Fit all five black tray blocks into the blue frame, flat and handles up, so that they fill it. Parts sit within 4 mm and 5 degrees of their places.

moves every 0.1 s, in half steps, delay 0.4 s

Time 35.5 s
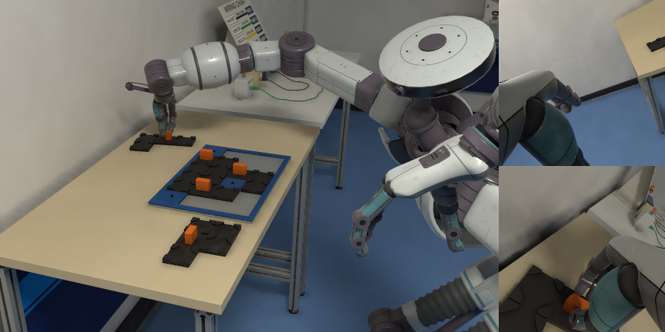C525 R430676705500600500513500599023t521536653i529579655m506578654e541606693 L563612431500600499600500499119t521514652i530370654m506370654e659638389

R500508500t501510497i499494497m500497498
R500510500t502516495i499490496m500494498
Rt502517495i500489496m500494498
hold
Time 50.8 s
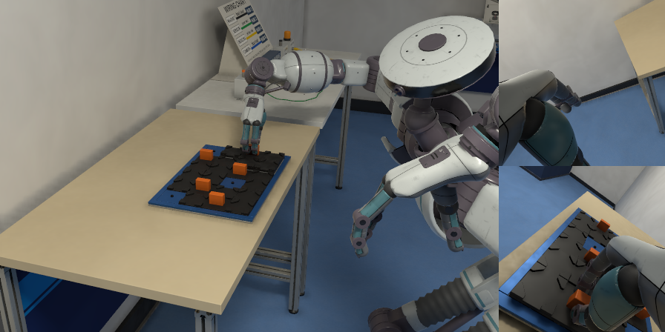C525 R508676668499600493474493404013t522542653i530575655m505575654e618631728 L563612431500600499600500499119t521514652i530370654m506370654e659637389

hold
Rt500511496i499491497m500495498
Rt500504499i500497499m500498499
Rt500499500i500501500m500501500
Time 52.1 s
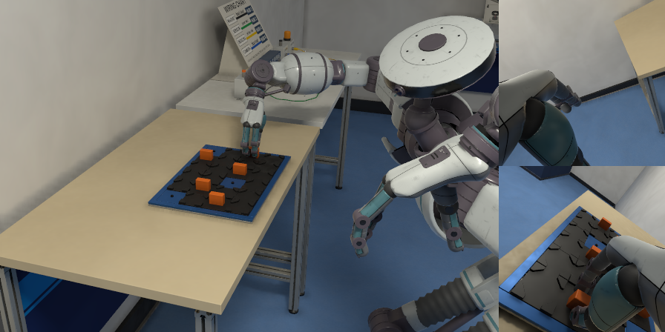C525 R508678667499600493474493404020t522539653i530579655m506579655e618631728 L563612431500600499600500499119t521514652i530370654m506370654e659637389

R469436599506542497500
R464452611506548497500
R461460616506550497500
R461462616506550497500
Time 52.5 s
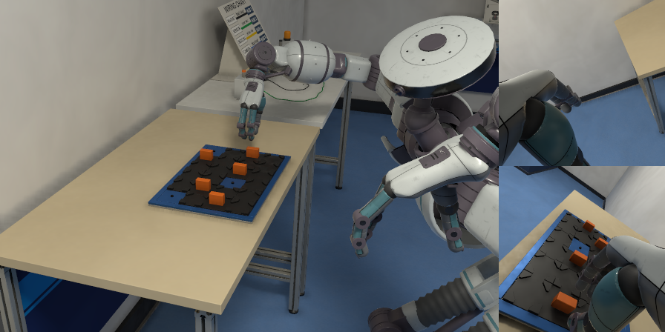C525 R505662675498600495463494407037t522530653i530587655m506587655e619630728 L563612431500600499600500499119t521514652i530370654m506370654e659637389

R462464615504550499500
R467468602503544500500
R475476582504534501500
R483486551504522501500
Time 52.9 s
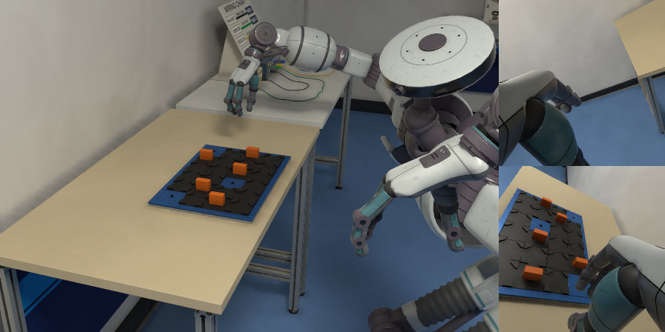C525 R498652699500600498433498426037t521530653i530587655m506587655e620629728 L563612431500600499600500499119t521514652i530370654m506370654e659638389

R493496521
hold
hold
hold
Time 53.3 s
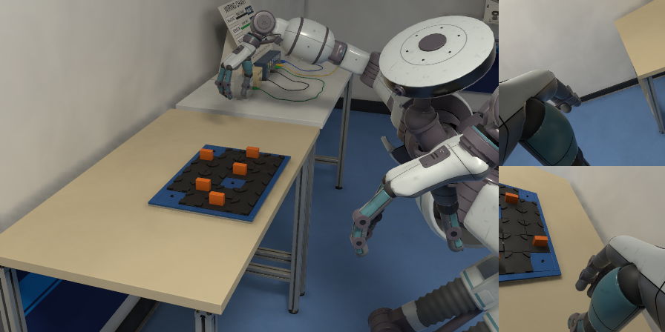C525 R491645719500600499414500448037t521530653i530587655m506587655e618629728 L563612431500600499600500499119t521514652i530370654m506370654e659638389

R500500500500502500500
hold
hold
hold
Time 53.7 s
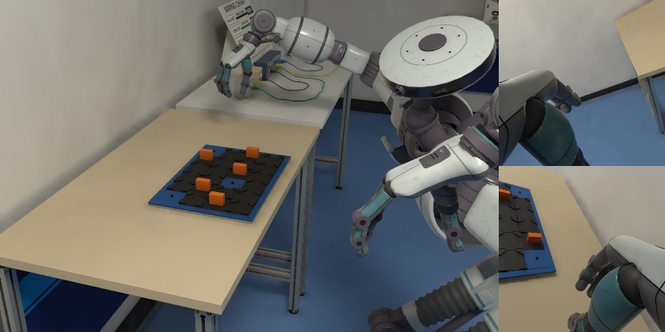C525 R491645720500600500413500450037t521530653i530587655m506587655e617629728 L563612431500600499600500499119t521514652i530370654m506370654e659637389

hold
hold
hold
hold
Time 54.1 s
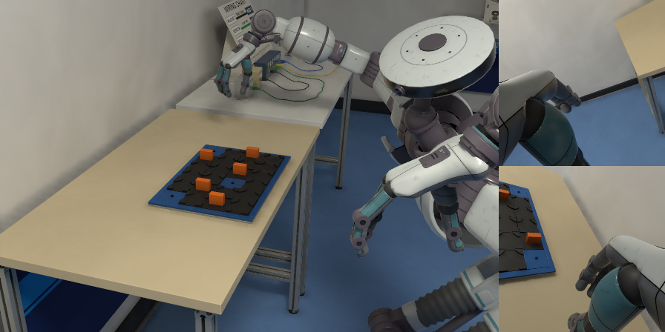C525 R491645720500600500413500451037t521530653i530587655m506587655e618629728 L563612431500600499600500499119t521514652i530370654m506370654e659637389

hold
hold
hold
hold
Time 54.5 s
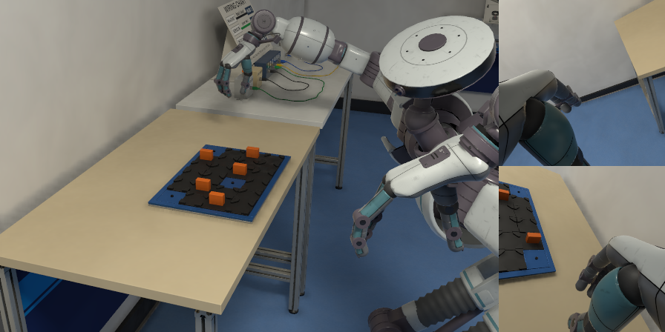C525 R491645720500600500413500451037t521530653i530587655m506587655e618629728 L563612431500600499600500499119t521514652i530370654m506370654e659637389

hold
hold
hold
hold
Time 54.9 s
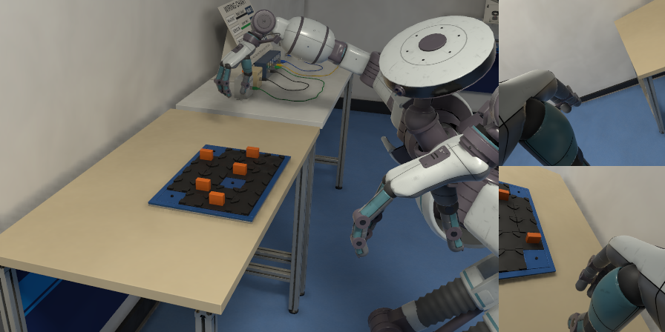C525 R491645720500600500413500451037t521530653i530587655m506587655e618629728 L563612431500600499600500499119t521514652i530370654m506370654e659637389

done
